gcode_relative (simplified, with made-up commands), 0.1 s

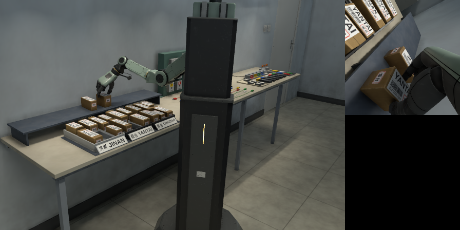R 295 729 80, 22 37 -90, -86 52 0, 36, tips 20 17 149, 19 92 150, 8 52 90, -13 49 79. Base. Camera -1602 -93 666, 93 17 -34, 19 -98 3

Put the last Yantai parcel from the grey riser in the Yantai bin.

G91 G1 X0.0 Y0.0 Z0.0 A0.0 B0.0 C0.0 S19.5
M100 (thumb) 0.0 4.4 -0.5
M100 (index) 0.9 -4.3 -0.9
M100 (middle) 0.0 -0.5 -2.7
M100 (ring) 0.0 -0.2 -2.4
